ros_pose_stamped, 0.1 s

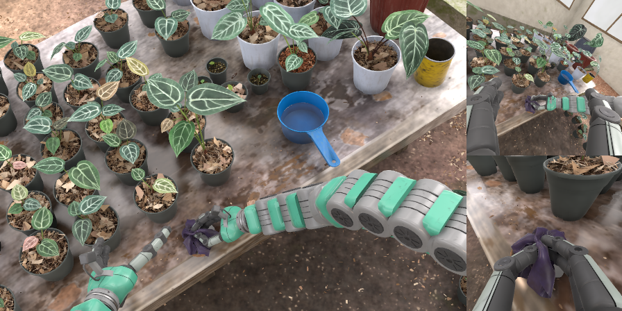R 735 347 23, 40 72 -57, 88 -48 0, 0, tips 0 -8 146, 12 3 147, -12 4 146. L 601 488 370, 79 -48 -39, -33 -86 39, 126, tips 0 75 145, 12 -74 147, -12 -74 147. Camera 89 400 1355, 52 -14 -84, -36 -93 -7
right_pose: {position: {x: 0.7353, y: 0.3470, z: 0.0229}, orientation: {x: -0.763, y: -0.451, z: -0.399, w: 0.236}}
right_gripper: {position: 0.0000}
right_thumb: {thumb_x: 0.0000, thumb_y: -0.0078, thumb_z: 0.1458}
right_index: {index_x: 0.0115, index_y: 0.0031, index_z: 0.1473}
right_middle: {middle_x: -0.0115, middle_y: 0.0044, middle_z: 0.1465}
left_pose: {position: {x: 0.6007, y: 0.4885, z: 0.3700}, orientation: {x: 0.831, y: -0.044, z: 0.488, w: 0.262}}
left_gripper: {position: 0.1261}
left_thumb: {thumb_x: 0.0000, thumb_y: 0.0752, thumb_z: 0.1454}
left_index: {index_x: 0.0115, index_y: -0.0741, index_z: 0.1465}
left_middle: {middle_x: -0.0115, middle_y: -0.0741, middle_z: 0.1465}

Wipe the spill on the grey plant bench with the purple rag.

right_pose: {position: {x: 0.7406, y: 0.3413, z: 0.0199}, orientation: {x: -0.764, y: -0.449, z: -0.399, w: 0.236}}
right_thumb: {thumb_x: 0.0000, thumb_y: 0.0221, thumb_z: 0.1272}
right_index: {index_x: 0.0115, index_y: -0.0218, index_z: 0.1324}
right_middle: {middle_x: -0.0115, middle_y: -0.0180, middle_z: 0.1340}
left_pose: {position: {x: 0.6008, y: 0.4883, z: 0.3700}, orientation: {x: 0.831, y: -0.045, z: 0.488, w: 0.263}}
